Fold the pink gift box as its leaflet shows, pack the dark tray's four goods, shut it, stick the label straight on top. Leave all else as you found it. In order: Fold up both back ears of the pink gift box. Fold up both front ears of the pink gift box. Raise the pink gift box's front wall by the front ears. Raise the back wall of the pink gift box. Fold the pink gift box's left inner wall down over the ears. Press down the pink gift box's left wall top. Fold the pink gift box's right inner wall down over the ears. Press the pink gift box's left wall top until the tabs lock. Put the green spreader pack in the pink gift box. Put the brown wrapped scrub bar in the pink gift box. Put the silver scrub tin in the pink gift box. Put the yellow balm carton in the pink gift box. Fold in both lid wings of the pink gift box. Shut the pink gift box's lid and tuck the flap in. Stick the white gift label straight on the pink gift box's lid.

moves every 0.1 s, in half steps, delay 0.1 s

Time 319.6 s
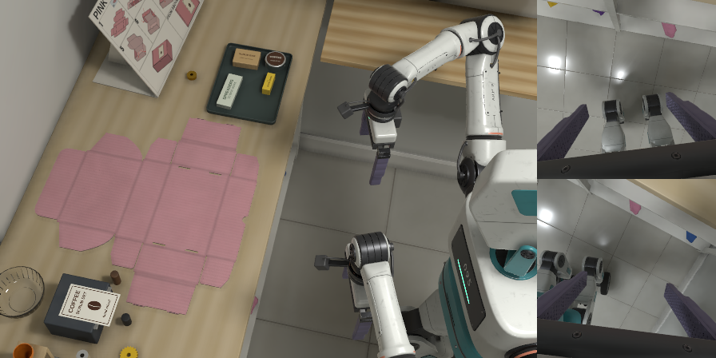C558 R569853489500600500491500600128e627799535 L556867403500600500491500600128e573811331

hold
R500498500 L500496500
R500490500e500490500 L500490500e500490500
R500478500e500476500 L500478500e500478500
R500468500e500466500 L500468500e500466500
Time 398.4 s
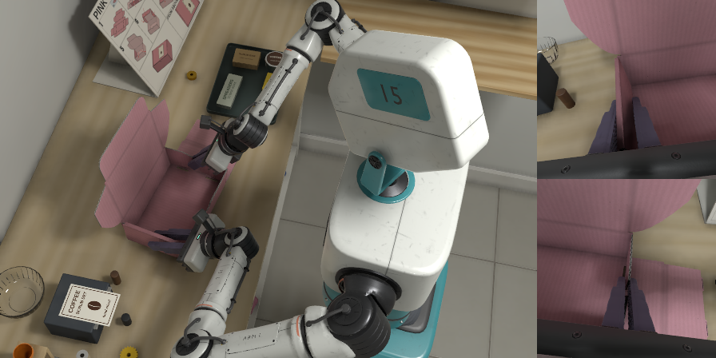C558 R464884504447582521537500593006e542799544 L443886451422555531537500593020e478827360

hold
hold
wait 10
R500506500 L498502499498500496500
R500512500 L498504499494500491500
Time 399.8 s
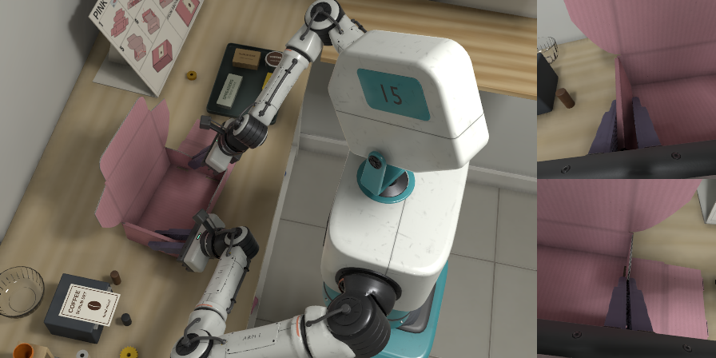C558 R464884503447582521537500593003e542799544 L443886451423555531537500593020e477827360

R500518500 L498504499494498488500
R502524501 L500504500495498486500
R502530501501500498504 L498504499495500486500
R503534502 L498504499495500486500
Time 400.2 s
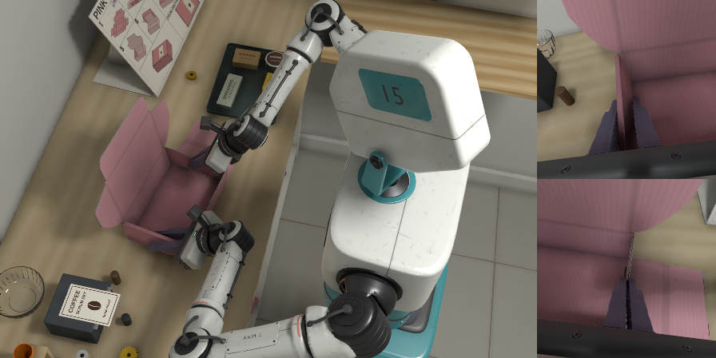C558 R463885503446581521537500593003e542800543 L443886451428563528537500593020e476825360

R503532502 L497504500494500488500
R505530504 L499504502495500489500
R505530504 L500502500497500493500
R506528502
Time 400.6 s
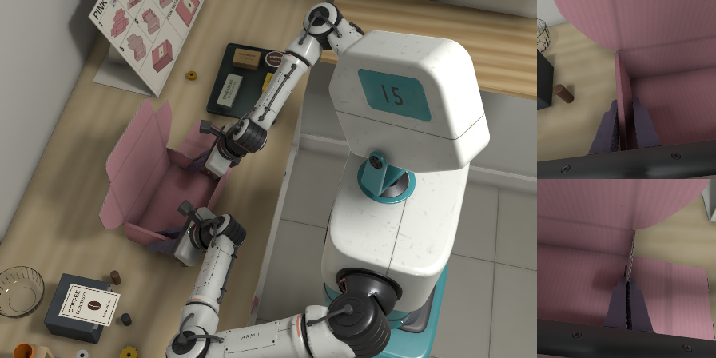C558 R463888503446581521537500593003e541802543 L443887451434570526537500593020e476823361

hold
R506518502
hold
hold
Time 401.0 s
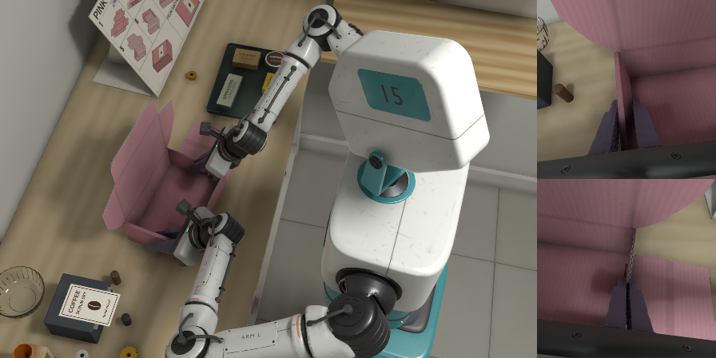C558 R463890503446581521537500593003e541803543 L443887450434571526537500593020e476823361

L498502499500500500480e497494500
R506516502 L497502498
L497502498
hold
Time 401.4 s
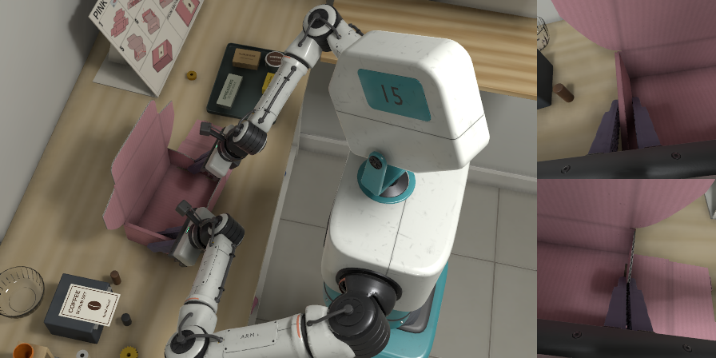C558 R463890503446581521537500593003e541803543 L443887450434571526537500593020e475822360

hold
hold
hold
hold
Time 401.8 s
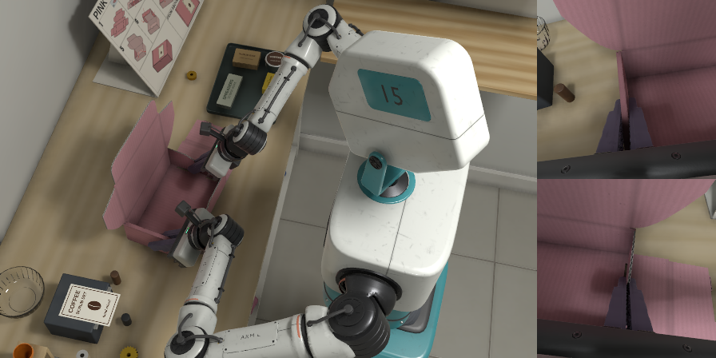C558 R463890503446581521537500593003e541803543 L443887450434571526537500593009e475822360

hold
hold
hold
hold
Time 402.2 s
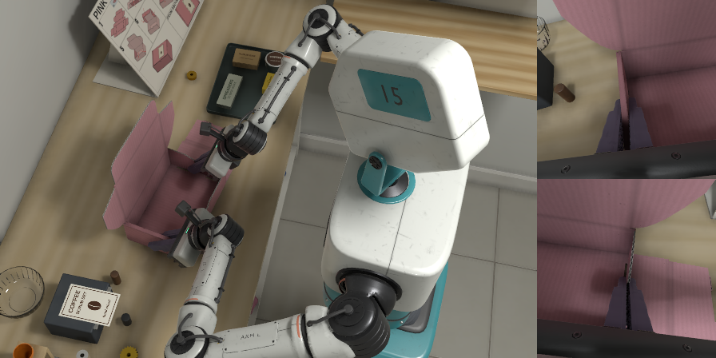C558 R463890503446581521537500593003e541803543 L443887450434571526537500593008e475822360

L499502504
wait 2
R504512501500500497523
R504508501
R502504501e497492500
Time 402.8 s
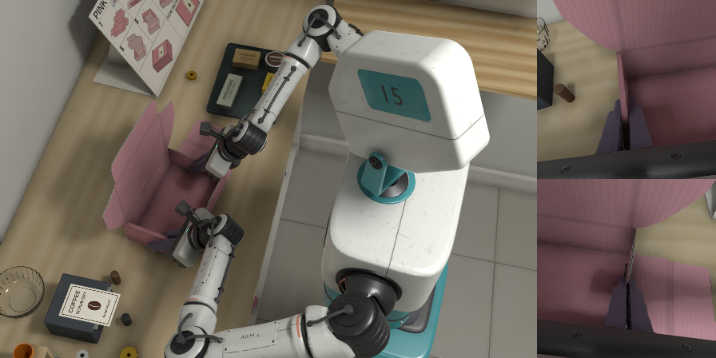C558 R463890503446581522537500593003e541803543 L443887450434571526537500593008e475822360

R500500500
hold
hold
hold
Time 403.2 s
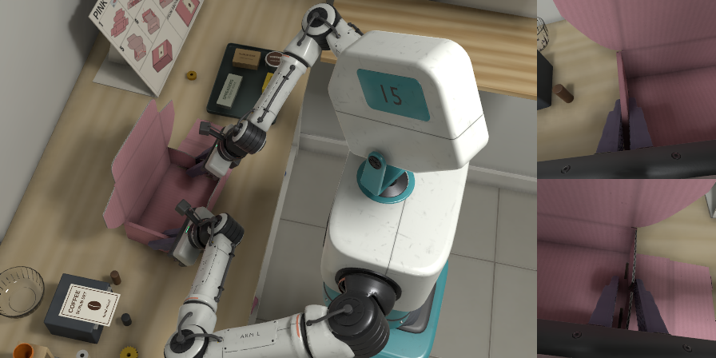C558 R463890504447582521537500593026e541802543 L443887450434571526537500593008e475823361

R503492500
R516460494 L498502499501500498500
R530426489 L500502497504500498500
R535410489e524456518 L500502497504500498500
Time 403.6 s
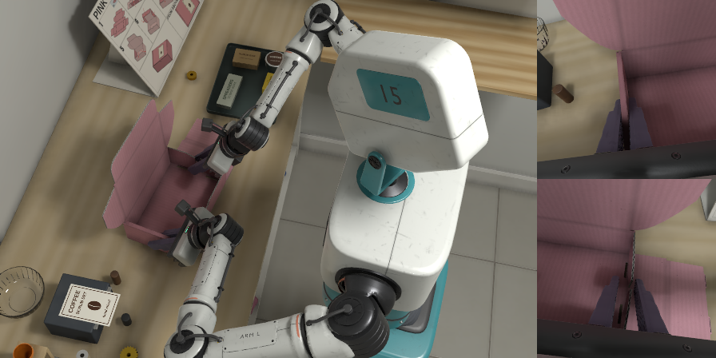C558 R466883503447582521537500593026e542800544 L443887450434571527537500593008e475823360

R535414493497498498474e529450518 L500502497504500498500
R526444519485496487500 L498502499504500498500
R518476543474496474500 L498502499505498496500
R511490557466494468500 L500502500505498496500
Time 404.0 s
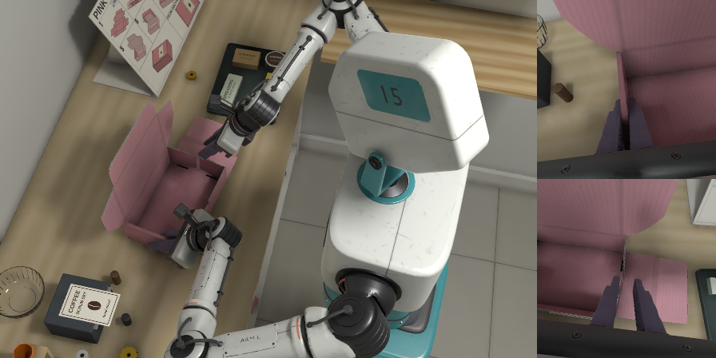C558 R472868505452587514535504594011e550790549 L443887450435571529537496593008e475823358

R508494557463494469500 L500502500504500498500
R508496557463494469500 L498502499504500498500
R509498559465492470500 L498502499504500498500
R512502558465492473500 L498502499504500498500
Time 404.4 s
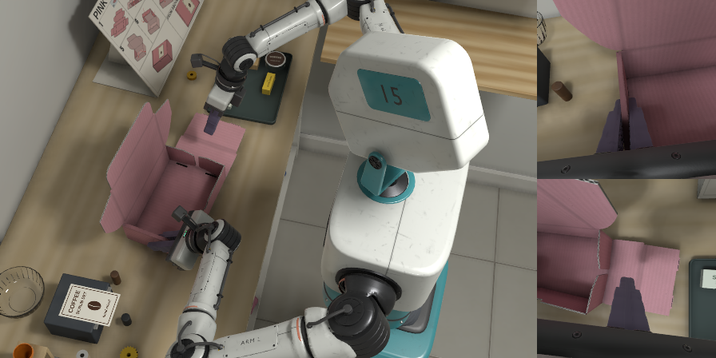C558 R474867518475596487534521592000e560788553 L443887450436570531537492593008e476823357

R517508559466494478500 L498502499504500498500
R522520565469496492500 L498502499505500496500
R526534573471498506500 L500502500505500496500
R525544565477500511500 L500502500504500498500
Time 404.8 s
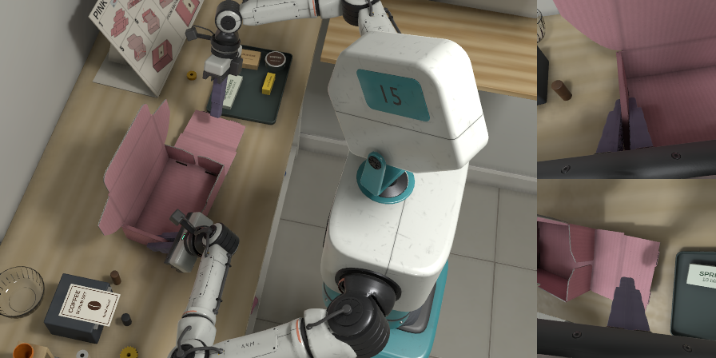C558 R479871534485590460533543584000e562794553 L442887450437570534537488592008e476823354

R518552547481500509500 L500502500504500498500
R506560522486500505500e492526494 L500502500504500498500
R502560504492500504500 L500500500504500498500
R498536499
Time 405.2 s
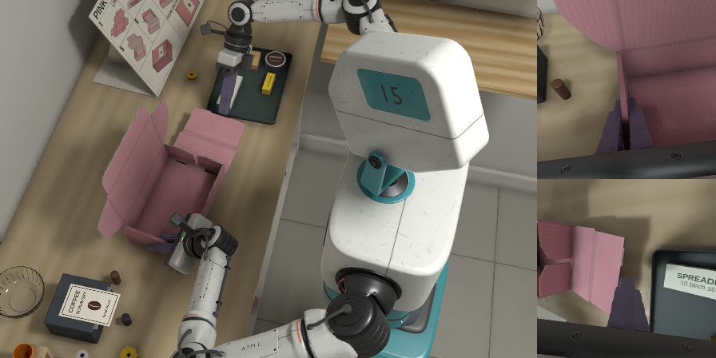C558 R481882540481584450531554579000e563799553 L442887449438570535536486592008e476823353

R500512500
hold
R500500500500500500500 L500500500501500498500
hold
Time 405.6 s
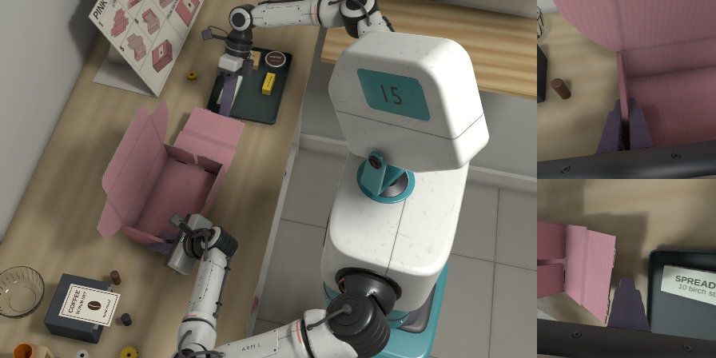C558 R482885540480584450530554578000e562801552 L442887449438570536536485592008e476824352

hold
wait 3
L500500497
hold
hold
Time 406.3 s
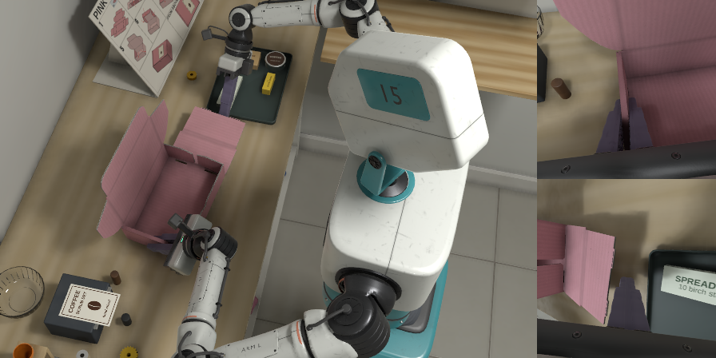C558 R481885540480584449530554578000e562802552 L442887449438570536537485592008e476824352

hold
R495498486
R489492475
R490472476
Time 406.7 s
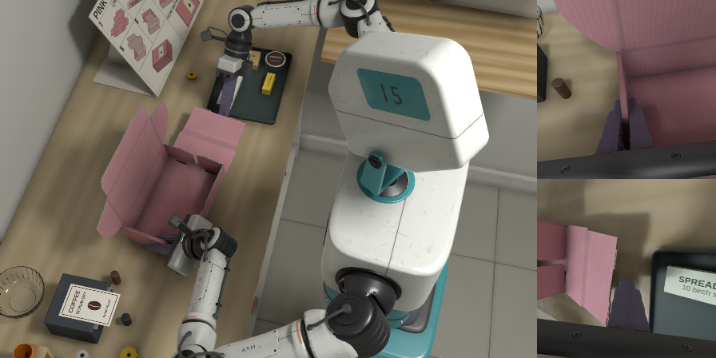C558 R480884537480584449530554578000e562801552 L442887449438570536536485592008e476823352

R494454484500500500510
R494446484
R492444480500500500530
R490440473
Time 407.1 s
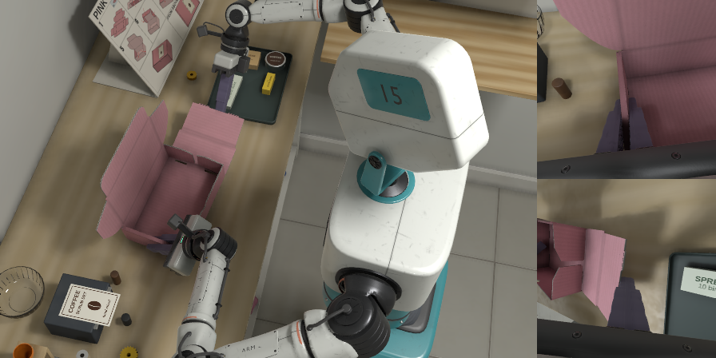C558 R479874534480584450531554578001e563798553 L442887449438570536536485592008e476823352

R487446466498500499540e502476501 L503500502500500500500
R486490465497500500531e494492498 L502500504493500503500
R486528465e484510496 L503502507484500506500
R485520459e484504496 L503502507483500507500
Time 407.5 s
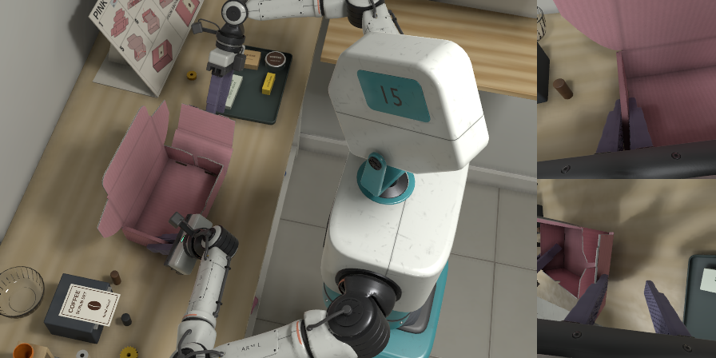C558 R476868527480584449531554578060e563795553 L442887449437570533536489593008e476824353

R480488449504500498503 L504502505484500506500
R478476438508500496500 L503502500490500503500
R479482430507500497500 L505502494
R482494436506500499500 L504502491497500500500
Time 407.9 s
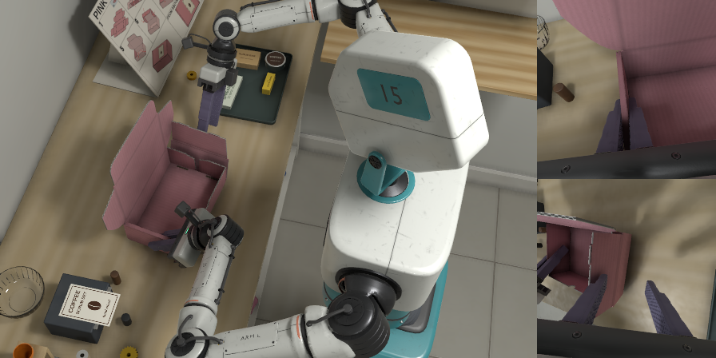C558 R472866515482586452531551580063e559794552 L443887450434571527537499593008e475823359

R483502441 L505502494
R484512447 L505502494
R485520449501500498500e469498488 L505502494
R486528458507500497500
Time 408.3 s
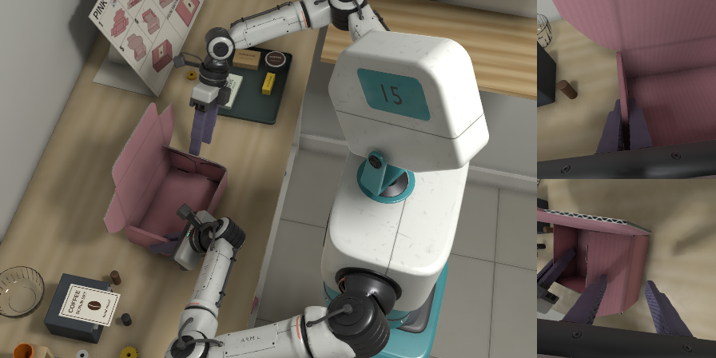C558 R468869501482587455532549581063e552793549 L444887448434571526537500593008e476823358

R487536466511500495500
R492544477515500493500
R494550488520500492493
R500554500525500489500
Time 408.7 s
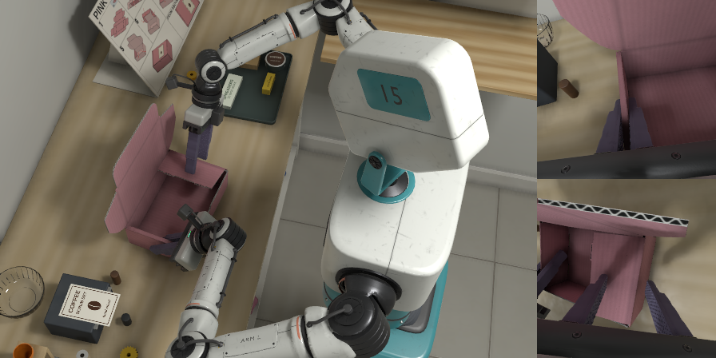C558 R466877496486593465534537586063e543793545 L444887447434571526537500593009e476823358

R503548510528500488484
R503538512530500489500
R505530511531500488500e453486466
R506526509531500488500e450486459
